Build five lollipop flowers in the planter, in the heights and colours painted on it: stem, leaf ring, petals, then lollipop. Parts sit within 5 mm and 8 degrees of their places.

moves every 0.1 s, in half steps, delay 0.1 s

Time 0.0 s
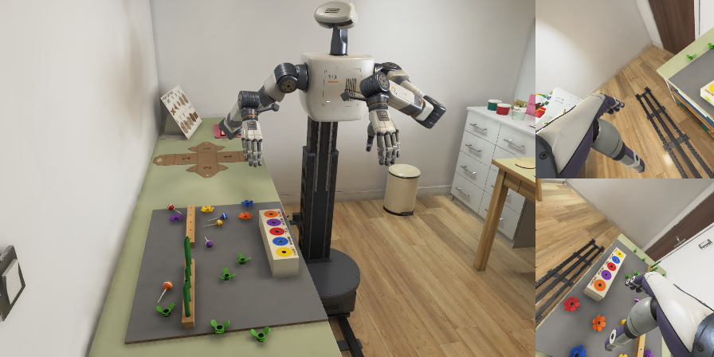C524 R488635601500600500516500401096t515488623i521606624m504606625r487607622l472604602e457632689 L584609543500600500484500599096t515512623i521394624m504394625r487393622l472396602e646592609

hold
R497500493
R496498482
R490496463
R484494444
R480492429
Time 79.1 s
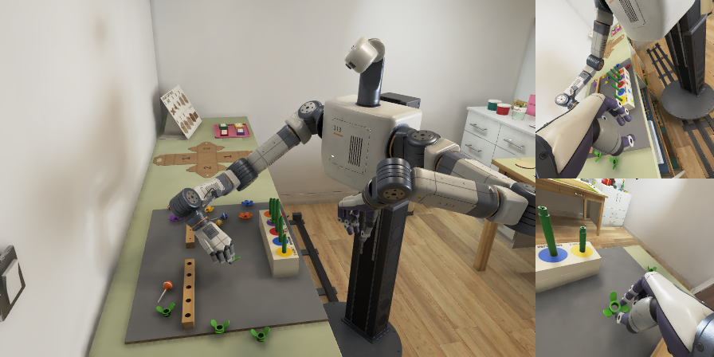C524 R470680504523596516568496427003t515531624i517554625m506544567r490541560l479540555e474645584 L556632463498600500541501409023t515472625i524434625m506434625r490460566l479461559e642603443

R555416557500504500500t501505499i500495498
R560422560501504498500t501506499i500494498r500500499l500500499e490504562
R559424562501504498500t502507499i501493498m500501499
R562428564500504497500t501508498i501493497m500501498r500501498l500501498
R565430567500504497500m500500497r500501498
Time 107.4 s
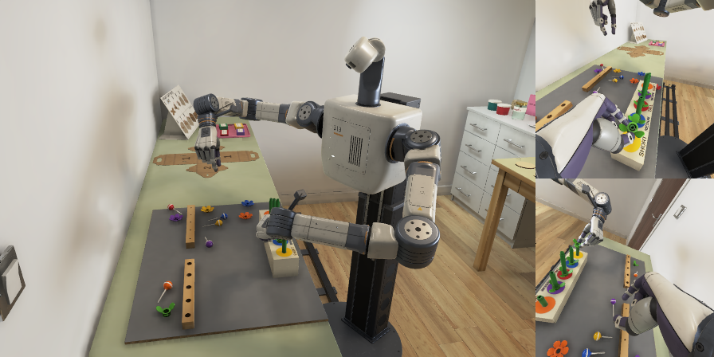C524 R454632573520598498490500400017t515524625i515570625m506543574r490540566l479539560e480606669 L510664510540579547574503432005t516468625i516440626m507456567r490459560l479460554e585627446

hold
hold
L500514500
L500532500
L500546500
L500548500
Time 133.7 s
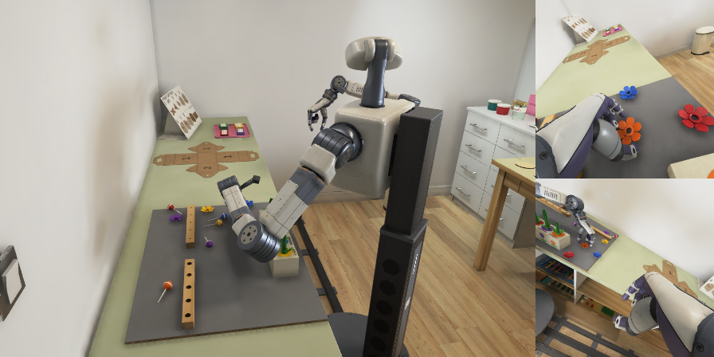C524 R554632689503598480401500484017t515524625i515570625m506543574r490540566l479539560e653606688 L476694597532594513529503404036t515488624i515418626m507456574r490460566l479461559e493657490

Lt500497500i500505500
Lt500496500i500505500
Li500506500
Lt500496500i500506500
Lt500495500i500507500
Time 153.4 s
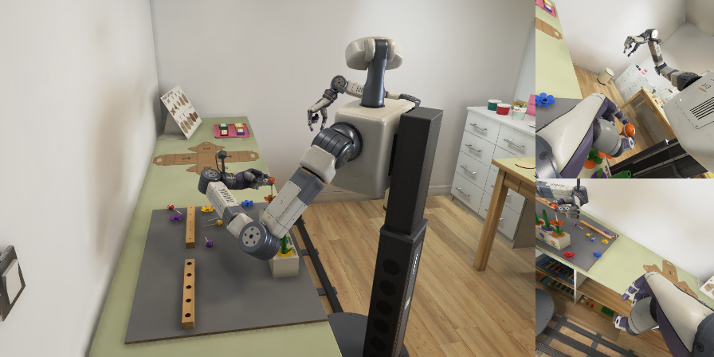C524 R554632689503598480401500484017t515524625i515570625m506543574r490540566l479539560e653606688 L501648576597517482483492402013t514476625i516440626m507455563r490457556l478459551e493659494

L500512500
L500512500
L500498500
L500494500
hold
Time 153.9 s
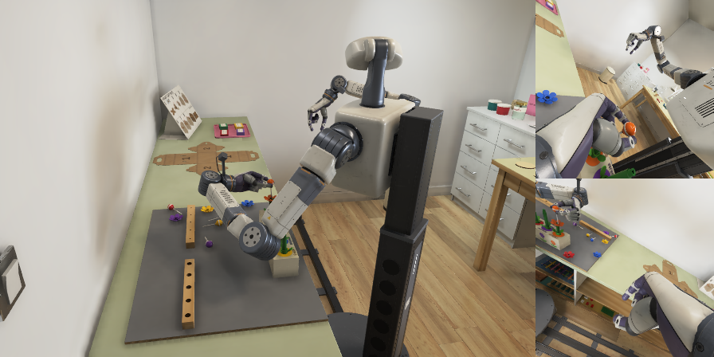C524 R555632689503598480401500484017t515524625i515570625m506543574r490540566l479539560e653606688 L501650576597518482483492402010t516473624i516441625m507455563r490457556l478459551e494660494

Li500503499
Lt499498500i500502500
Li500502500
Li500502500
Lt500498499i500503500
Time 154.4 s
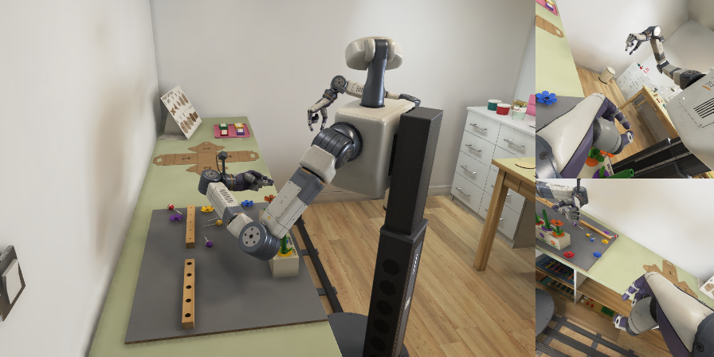C524 R554632689503598480401500484017t515524625i515570625m506543574r490540566l479539560e653606688 L501650576597518482483492402000t516465623i517449623m507455563r490457556l478459551e493659494

Lt499499501i499497502m499501511r500502510l501502508
L500498500i499498502
L500494500t500499502i500499502
L500492500t500497501i500502501
L500494500t500495500m500500501
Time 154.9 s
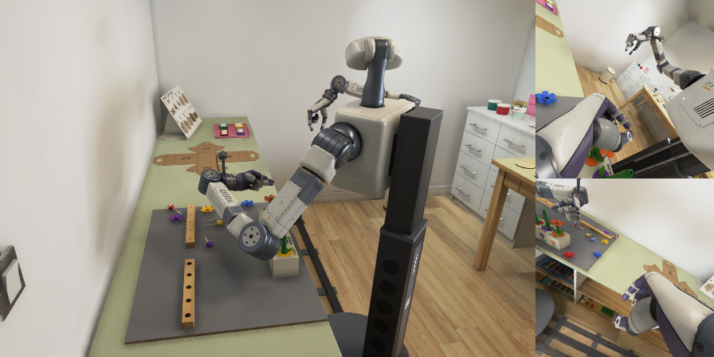C524 R554632689503598480401500484017t515524625i515570625m506543574r490540566l479539560e653606688 L501649576597518482483492402000t515464624i516447626m506456574r490459566l479461559e493659494

L500496500t500494500
Lt500497499i500503499
Lt501493497i501508497m500500498r500500498l500500499
Lt501495498i501506498m500500497r500500497l500500497
Lm500500497
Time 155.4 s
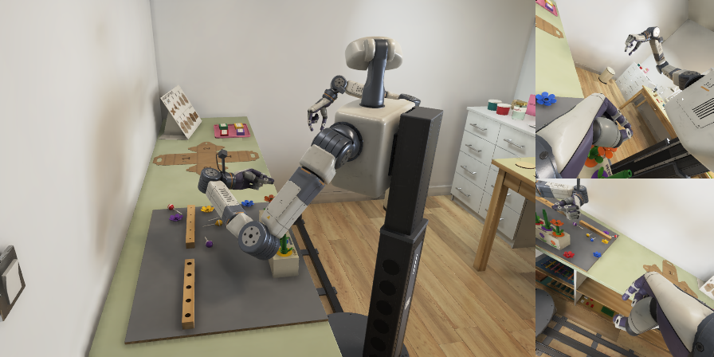C524 R554632689503598480401500484017t515524625i515570625m506543574r490540566l479539560e653606688 L501648576597518482483492402000t515460624i517449625m506456574r490459566l479461559e493659494

Lm500500497r500500498
L500490500t500500499i500499500m500500499
L500478500t500512501i499486502m500500501r500500501l500500502
L497466498501498506500t500522500i499481500m500500504r500500502
L492458494502496511500t500521500i498477499
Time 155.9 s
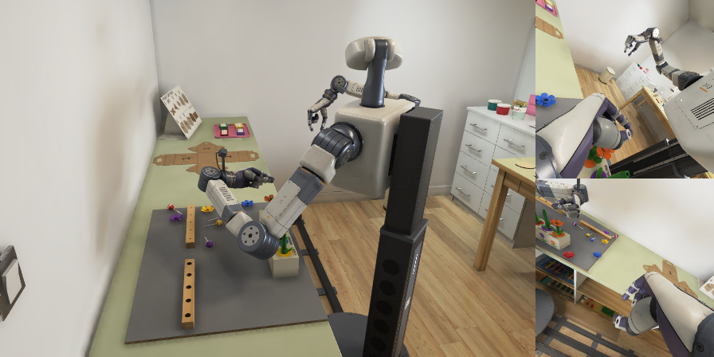C524 R554632689503598480401500484017t515524625i515570625m506543574r490540566l479539560e653606688 L501646576597518482483492402000t515463624i516446626m506456571r490459563l479461557e492658494

L474450484504492518500r500500502l500500502
L455444473507488525500i499491500
L440450464507486532500
L430460460505486534500
L429472459504486535500
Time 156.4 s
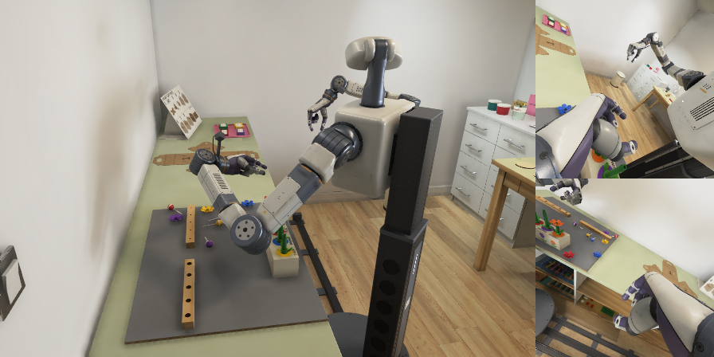C524 R554632689503598480401500484017t515524625i515570625m506543574r490540566l479539560e653606688 L492634571593536491493493400029t515483624i515423626m506456574r490459566l479461560e487650490

L429478459504484535500
L430482460501484536500
L432486458501486536500
L432490458499486536500
L432492461499486536500
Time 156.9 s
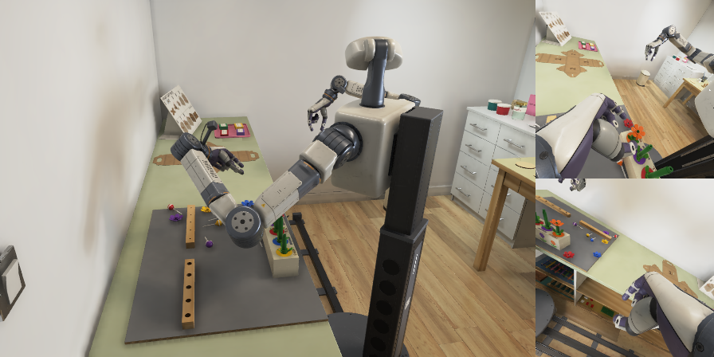C524 R554632689503598480401500484017t515524625i515570625m506543574r490540566l479539560e653606688 L473630561577564504508496400029t515484624i515423626m506456574r490459566l479461560e484639481

L434494462497486535500
L432496461497486535500
L430500460496486536500
L429502459494486535500
L427504457491484536500
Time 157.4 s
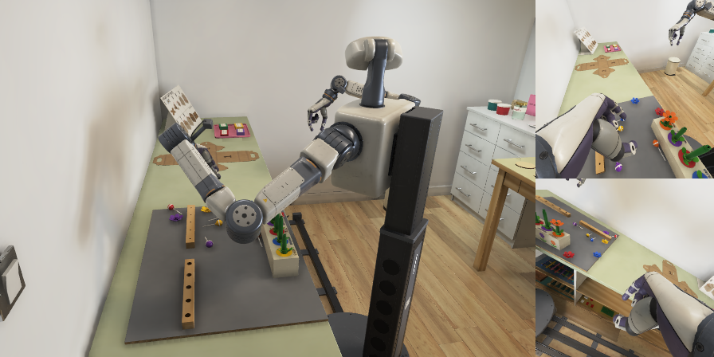C524 R554632689503598480401500484017t515524625i515570625m506543574r490540566l479539560e653606688 L454629551552585511522499402029t515484624i515423626m506456574r490459566l479461560e484632475

L427506457491484536500
L434508462492488531500
L443508469492490524500
L458508477494492518500
L470506483495494514500
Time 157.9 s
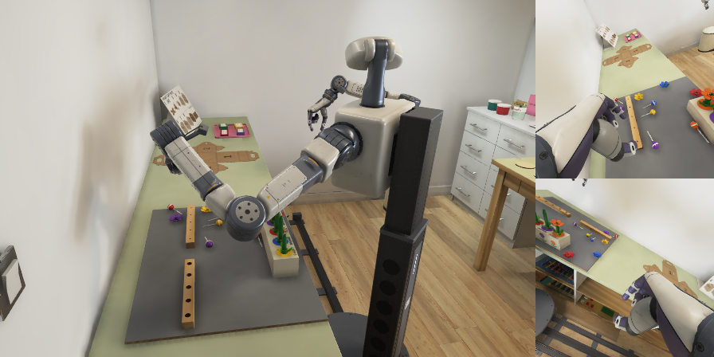C524 R555632689503598480401500484017t515524625i515570625m506543574r490540566l479539560e653606688 L436631540526596509534500406029t515484624i515423626m506456574r490459566l479461560e485627470

L483504490497498508500
L489502495
L496502499499500502500
hold
L500500500
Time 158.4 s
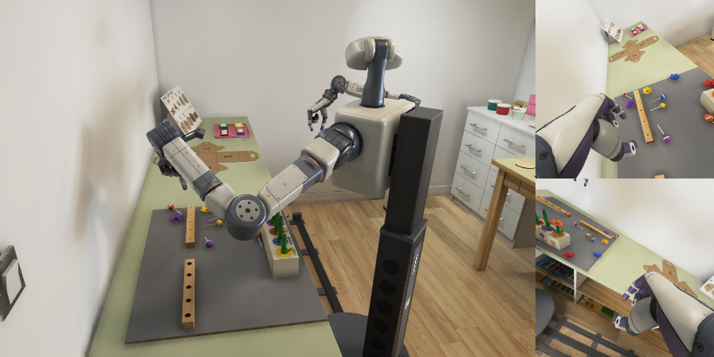C524 R554632689503598480401500484017t515524625i515570625m506543574r490540566l479539560e653606688 L431632538519598507536500407029t515484624i515423626m506456574r490459566l479461560e485626470

hold
hold
L505506504t500494500i500506500
L514512508500500497500
L532524518499500494500i500506500
L546536528499500492500t500496500i500507499
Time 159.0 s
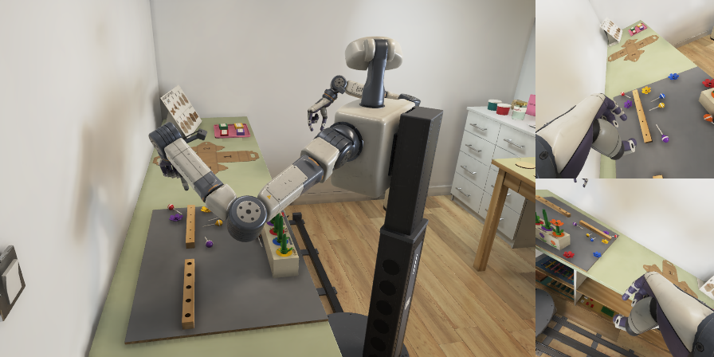C524 R554632689503598480401500484017t515524625i515570625m506543574r490540566l479539560e653606688 L433634539520598507536499407022t515479624i515427626m506456574r490459566l479461560e486627470

L562546537499502492500t500497500
L573552545498502489500t500497500i500506500
L581554548498502486500t500496500
L581556548496502485500t500496500i500504500
L579556547498504486500t500496500i500506500
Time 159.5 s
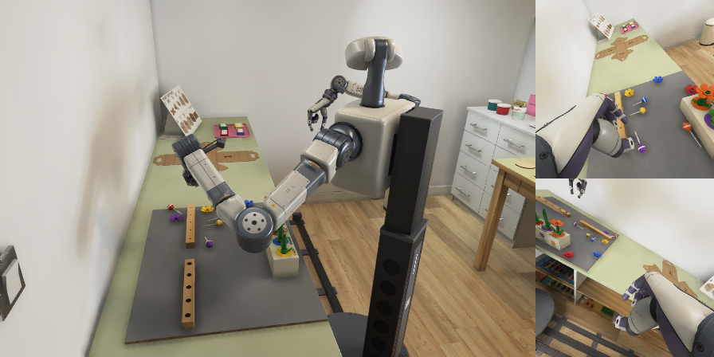C524 R554632689503598480401500484017t515524625i515570625m506543574r490540566l479539560e653606688 L451647549529596505535494406013t515474624i515435626m506456574r490459566l479461560e491635469

L577556548499504484500t500496500
L577556548499502484500t500496500i501505500
L575558547498502486500t500496500i501505500
L574562544498504486500t500496500
L573568543499504484500t500496500
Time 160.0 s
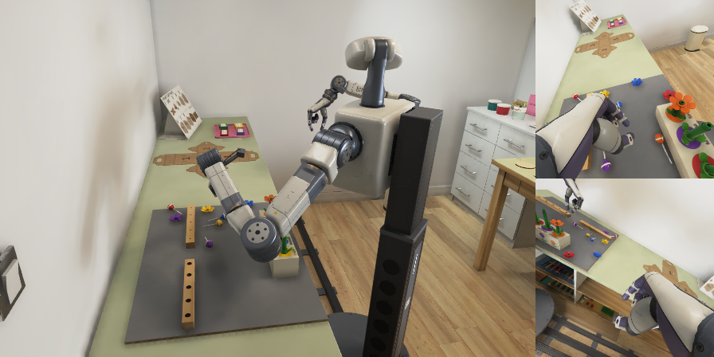C524 R554632689503598480401500484017t515524625i515570625m506543574r490540566l479539560e653606688 L471661562541591501531487406004t515468624i516442626m506456574r490459566l479461560e495643471

L565574540498504486500t500496500
L556578535497504488500t500496500
L543576526498502489500t500497499i500505499m500500499r500500499l500500499e528542520
L526566516500502493500t500498500i500501500m500501500r499500500l501500500
L511550508501502496500
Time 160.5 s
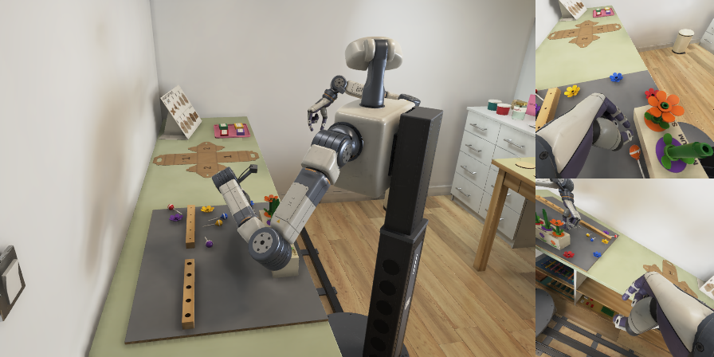C524 R554633689503598480401500484017t515524625i515570625m506543574r490540566l479539560e653606688 L485679570551586498526482405000t515463624i516445626m506456574r490459566l478461560e501654476

L503536502i500498500m500500501r500500501
L500522500
L500510500
hold
hold
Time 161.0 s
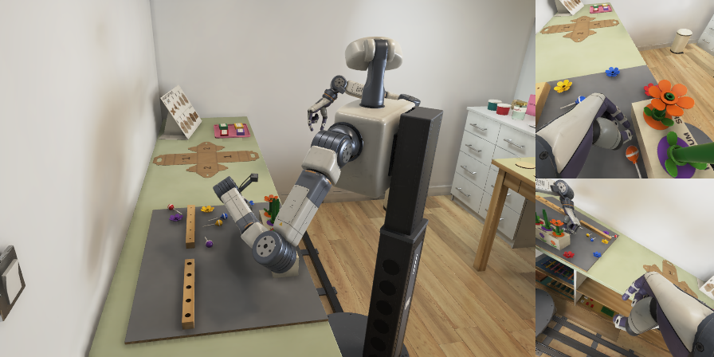C524 R554632689503598480401500484017t515524625i515570625m506543574r490540566l479539560e653606688 L487687571553585498525482405000t515462624i516445625m506456575r490460566l479461560e504657477

L504514498
L508528496500498500500
L511532495
L507526493
L506520492
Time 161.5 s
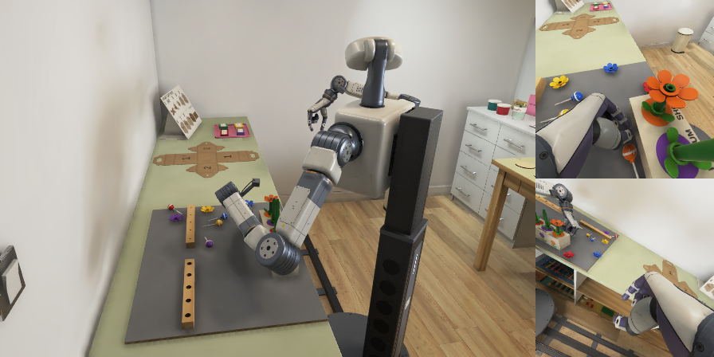C524 R554632689503598480401500484017t515524625i515570625m506543574r490540566l479539560e653606688 L489692570553585499526482405000t515462624i516445625m506456575r490460566l479461560e506658476

L501514491
L501508488
L501502486
L498500486
L495500486
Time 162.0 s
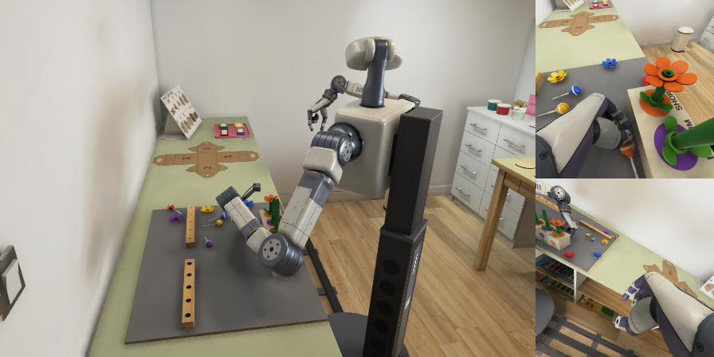C524 R554632689503598480401500484017t515524625i515570625m506543574r490540566l479539560e653606688 L489695567553585499526482405000t515462624i516445625m506456575r490460566l479461560e509657474

L491500486
L489500485
L486500485
L485500487
L487500488
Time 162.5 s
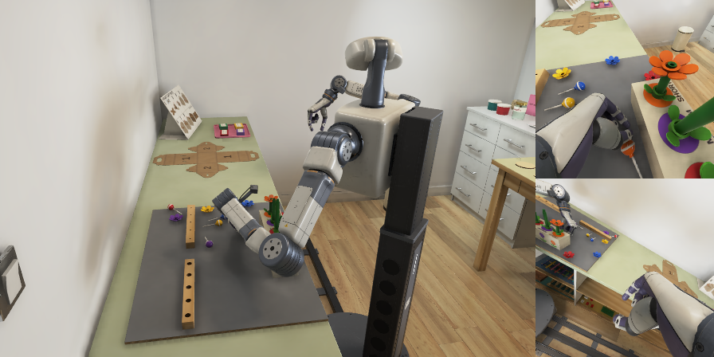C524 R554632689503598480401500484017t515524625i515570625m506543574r490540566l479539560e653606688 L486695564553585499526482405000t515462624i516445625m506456575r490460566l479461560e509655472

L488500489
L492500494
L497498498
L500492503
L501482506
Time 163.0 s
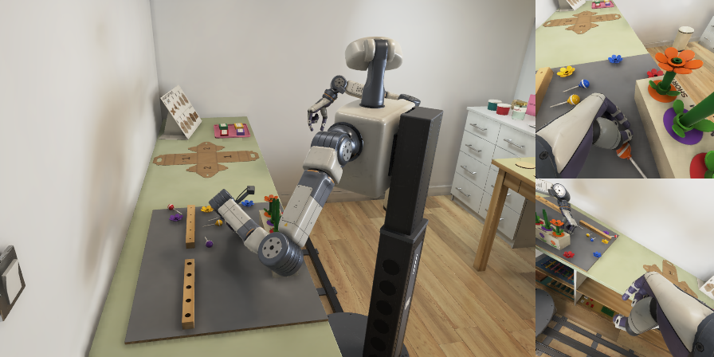C524 R554632689503598480401500484017t515524625i515570625m506543574r490540566l479539560e653606688 L484694562553585499526482405000t515462624i516445625m506456575r490460566l479461560e508654471

L501470506
L498462506
L496464505
L496470502
L497482500
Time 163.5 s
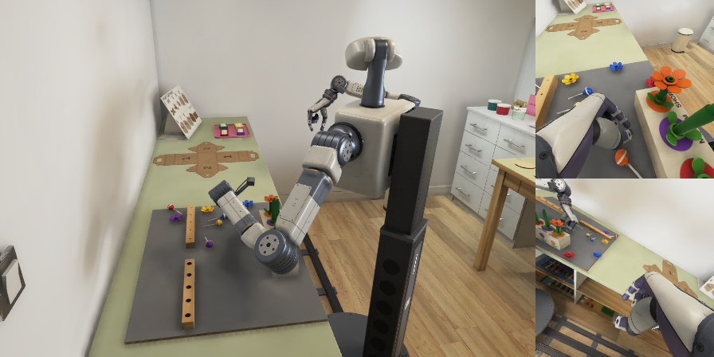C524 R554632689503598480401500484017t515524625i515570625m506543574r490540566l479539560e653606688 L484687563553585498526482405000t515462624i516445625m506456575r490460566l479461560e505653471

hold
hold
hold
L500488500t500512500i499487500
L500478500500502500500t500522500i499478500
L498472499502510501500
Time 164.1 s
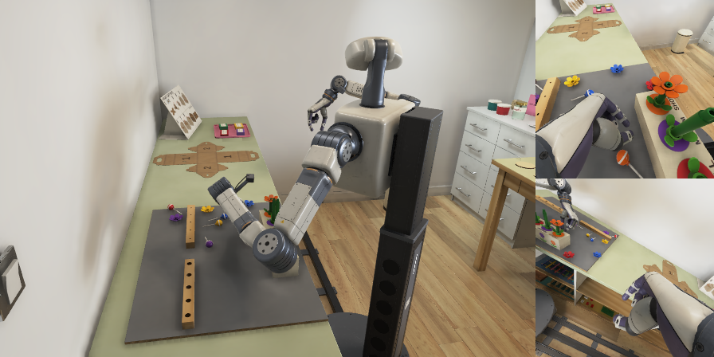C524 R554632689503598480401500484017t515524625i515570625m506543574r490540566l479539560e653606688 L484683563553585499526482405005t515468624i516438625m506456575r490460566l479461560e504652471

L498476496502520504500
L497478490504528505500t500504500
L496480485505534506500e483494510
L495484479507538507500
L495492476508538506500
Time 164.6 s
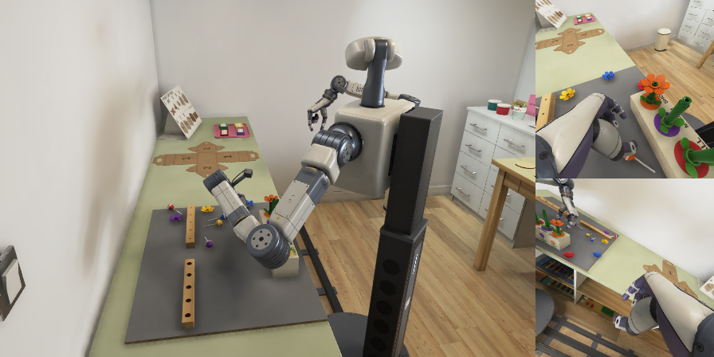C524 R554632689503598480401500484017t515524625i515570625m506543574r490540566l479539560e653606688 L483678561548587490505486401029t515484624i515423625m506456575r490460566l479461560e500649472

L495502476508538506500
L496508478509538504500
L495514479509538504500
L496520482509536504500
L498524486509538504500
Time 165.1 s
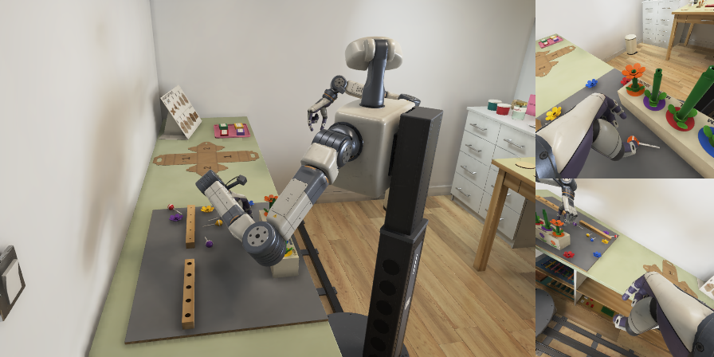C524 R554632689503598480401500484017t515524625i515570625m506543574r490540566l479539560e653606688 L481679554539591482471494404029t515484625i515423625m506456575r490460566l479461560e497648474

L500526490509536501500
L501524496507532500500
L500522497506526502500
L500520500504516501500
L500518500503508500500
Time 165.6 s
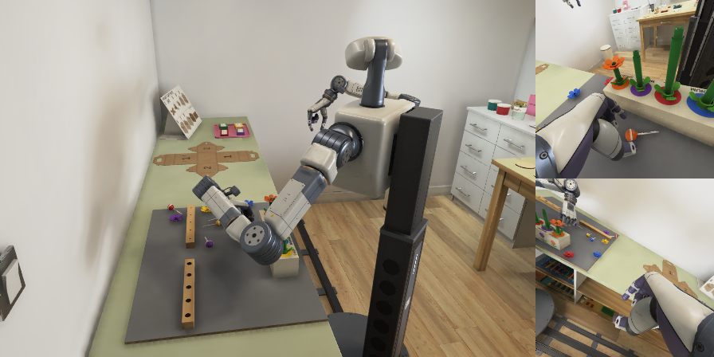C524 R554633689503598480401500484017t515524625i515570625m506543574r490540566l479539560e653606688 L481685552531593479446499416029t515484625i515423625m506456575r490460566l479461560e495650478

L500514500
L500508500
L500504500
hold
hold
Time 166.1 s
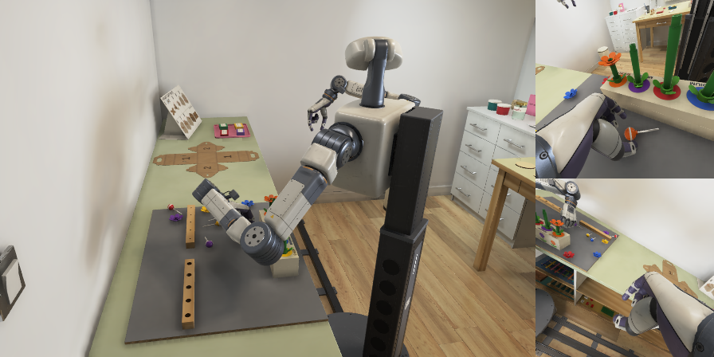C524 R554632689503598480401500484017t515524625i515570625m506543574r490540566l479539560e653606688 L481688552531593479444500417029t515484625i515423625m506456575r490460566l479461560e496651479

hold
L500514500493498507500t500493500i500505500
L502526501489498512500
L502530501491498509500
L502526501t500495500i500504500
L501518498t500496500i500504500
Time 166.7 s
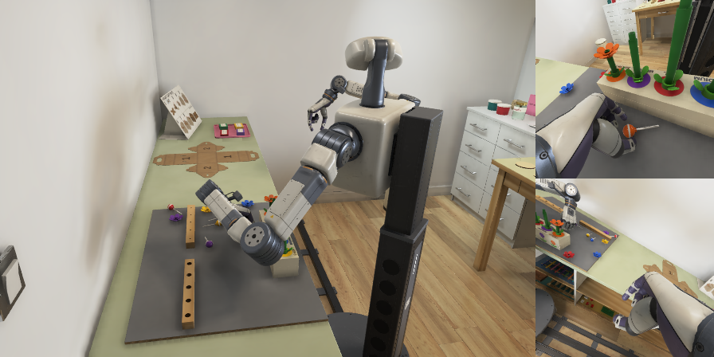C524 R555633689503598480401500484017t515524625i515570625m506543574r490540566l479539560e653606688 L481692552527593474446493416021t515478625i516427625m506456575r490460566l479461560e496652479

Lt500496500i500504500
L500502500t500495500i500504500
Lt499495500i499504500
Lt499495500i499504500
Lt500500499i500501500
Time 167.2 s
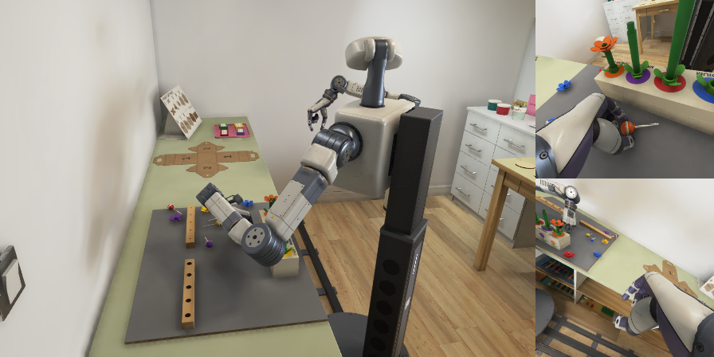C524 R555632689503598480401500484017t515524625i515570625m506543574r490540566l479539560e653606688 L481695552527593474446492416012t515471625i515432625m506456575r490460566l479461560e497652479

Lt501496499i501505499m500500499r500500499l500500499
Lt501492498i501508498m500500497r500500497l500500497
hold
L500496500t501492498i501508498m500500497r500500497l501500497
L500492500m500500497r500500497l501500498
